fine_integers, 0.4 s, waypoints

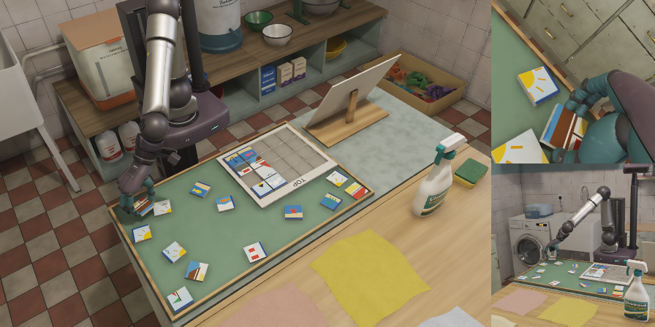R 405 -304 57, 0 -1 -100, 25 -97 1, 45, tips 15 16 124, 24 76 125, 6 76 125, -9 40 58, -21 41 53. Base. Camera 1216 -446 950, -60 37 -70, 57 82 -5
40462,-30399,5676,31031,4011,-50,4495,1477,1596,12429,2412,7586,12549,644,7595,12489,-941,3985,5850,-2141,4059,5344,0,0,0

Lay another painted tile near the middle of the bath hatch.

43800,-21265,7153,28168,14050,-22,3013,1592,3336,12132,2333,6717,12415,580,6738,12284,-1038,4151,5678,-2138,4138,5142,-10,-5,0
